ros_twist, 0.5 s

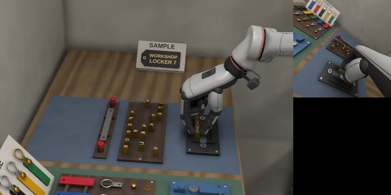R 479 -130 39, 0 1 -100, 96 28 0, 0, tips 22 52 176, 23 82 178, 9 64 89, -15 61 80, -31 60 72. Base. Camera 170 947 799, 34 -79 -51, -91 -41 3

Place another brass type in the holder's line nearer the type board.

twist: {linear: {x: -0.001, y: -0.004, z: -0.001}, angular: {x: 0.00, y: 0.00, z: 0.00}}
gripper: {position: 0.000}
thumb: {thumb_x: -0.001, thumb_y: -0.022, thumb_z: 0.006}
index: {index_x: -0.003, index_y: 0.022, index_z: 0.007}
middle: {middle_x: 0.000, middle_y: 0.000, middle_z: 0.000}
ring: {ring_x: 0.000, ring_y: 0.000, ring_z: 0.000}
little: {little_x: 0.000, little_y: 0.000, little_z: 0.000}
cmd_vel: {linear: {x: 0.000, y: 0.000}, angular: {z: 0.000}}
